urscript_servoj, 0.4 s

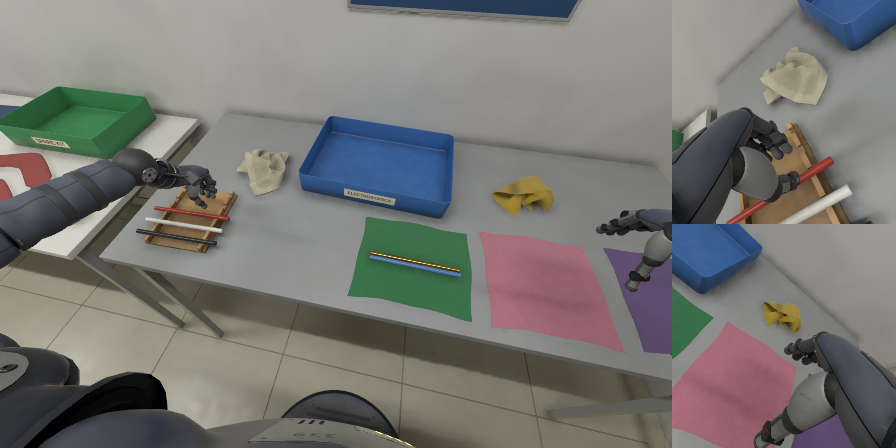R joints 89 94 -93 118 -111 55 -147, 462 -440 232, 0 0 -100, 100 -5 0, 96, tips 15 -12 123, 21 106 124, 4 106 125, -13 107 122, -28 104 102. L joints 43 70 -56 89 65 -43 18, 566 450 102, 0 0 -100, -100 4 0, 23, tips 15 -28 125, 21 -66 125, 4 -66 125, -12 -67 121, -28 -69 109. Torso joints 794. Base. Head 10 52. Camera 124 13 648, 60 11 -79, 17 -98 0
servoj([1.5620, 1.6433, -1.6172, 2.0561, -1.9301, 0.9574, -2.5674]) # right
rq_move(0) # right
set_thumb([0.015, -0.012, 0.123]) # right
set_index([0.021, 0.106, 0.124]) # right
set_middle([0.004, 0.106, 0.125]) # right
set_ring([-0.013, 0.107, 0.122]) # right
set_little([-0.028, 0.104, 0.102]) # right
servoj([0.7559, 1.2296, -0.9736, 1.5462, 1.1419, -0.7587, 0.3105]) # left
rq_move(195) # left
set_thumb([0.015, -0.028, 0.125]) # left
set_index([0.021, -0.066, 0.125]) # left
set_middle([0.004, -0.066, 0.125]) # left
set_ring([-0.012, -0.067, 0.121]) # left
set_little([-0.028, -0.069, 0.109]) # left
set_torso([0.794])
set_base([0.000, 0.000, 0.0000])
set_head([0.1753, 0.9092])

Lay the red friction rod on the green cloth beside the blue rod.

servoj([1.5620, 1.6442, -1.6175, 2.0557, -1.9296, 0.9566, -2.5685]) # right
servoj([0.7175, 1.2019, -0.9549, 1.2863, 1.3803, -0.6622, -0.0365]) # left
set_middle([0.004, -0.065, 0.125]) # left
set_ring([-0.012, -0.066, 0.121]) # left
set_base([0.000, 0.000, -0.0002])
set_head([0.1768, 0.9088])
